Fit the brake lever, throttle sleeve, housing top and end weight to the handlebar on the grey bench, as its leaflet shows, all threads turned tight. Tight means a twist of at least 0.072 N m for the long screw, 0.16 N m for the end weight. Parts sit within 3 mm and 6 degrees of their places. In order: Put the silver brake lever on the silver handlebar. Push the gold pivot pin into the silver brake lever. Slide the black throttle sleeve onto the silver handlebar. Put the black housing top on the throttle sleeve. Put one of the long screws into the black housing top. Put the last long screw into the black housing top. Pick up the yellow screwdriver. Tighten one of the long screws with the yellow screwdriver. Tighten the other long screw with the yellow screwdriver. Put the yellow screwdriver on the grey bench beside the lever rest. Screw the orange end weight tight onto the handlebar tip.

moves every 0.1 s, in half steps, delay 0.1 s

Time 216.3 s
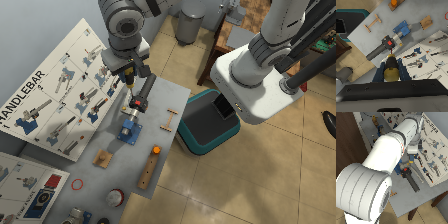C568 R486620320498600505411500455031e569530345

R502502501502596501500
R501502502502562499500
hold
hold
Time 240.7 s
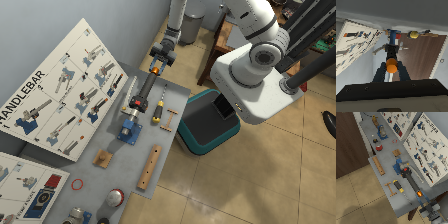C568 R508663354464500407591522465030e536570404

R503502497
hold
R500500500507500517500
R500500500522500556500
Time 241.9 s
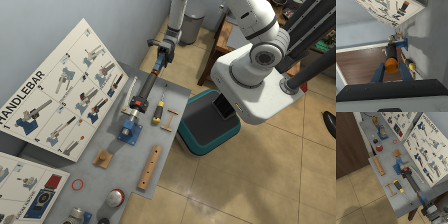C568 R508663354465501406485599507038e537570404

R500500500541500603500
R500502500539500603500
R500502500539498603500
R500500500541500603500
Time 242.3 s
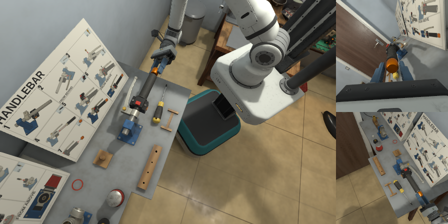C568 R508663354464502407422554531038e537570404

R500500500541500603500
R498500501539500603500
R498500501540498605500
R500500500542500605500
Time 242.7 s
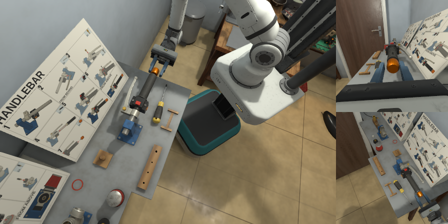C568 R508663354463502407410475535038e537570404

R500498500541500603500
R500498500539500603500
R498500501539498603500
R500500500541500603500
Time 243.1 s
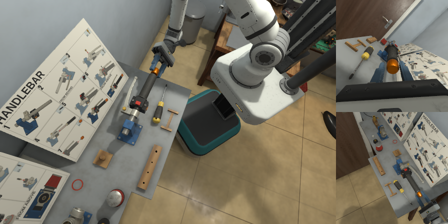C568 R508663354463501407464408513038e536570404

R500498500541500603500
R500498500541500603500
R500498500535500588485
R500500500518500549500
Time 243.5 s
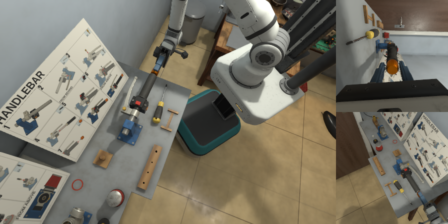C568 R508663354462501407535407485038e536570404

hold
R500500500
hold
hold
R500500500496500485500
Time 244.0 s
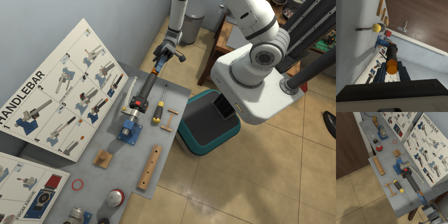C568 R508663354462500407541410484030e536571404

R500502500480500445500
R500502500464500410500
R500502500461500397500
R500502500460500395500
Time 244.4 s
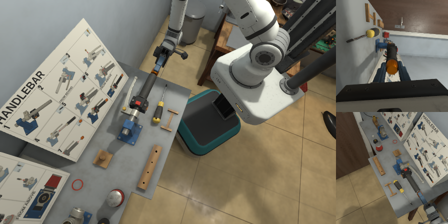C568 R508663354462501407497400501030e536570404

R500504500460500395500
R500504500460500395500
R502504499460500395500
R502506499460500395500
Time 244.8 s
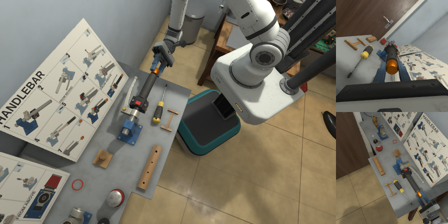C568 R508663354463502407430434527030e537569403

R502506499460500395500
R504506499460500395500
R504506499460500395500
R504506499460500395500
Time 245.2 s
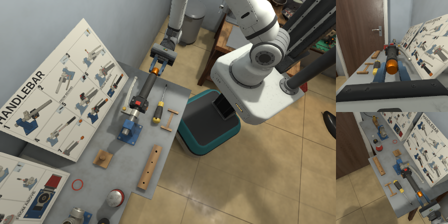C568 R508662354463502407408510537030e537569403

R506506498460500395500
R506504498459500393500
R506504498459500393500
R506504498460498395500
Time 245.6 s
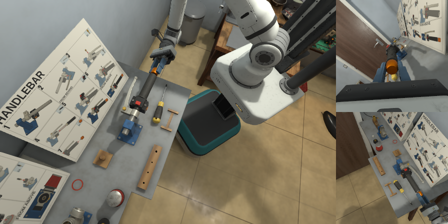C568 R507663354464501407445580523030e537570403

R508502498460498395500
R508502498460498395500
R508502498460498395500
R506500498460498395500
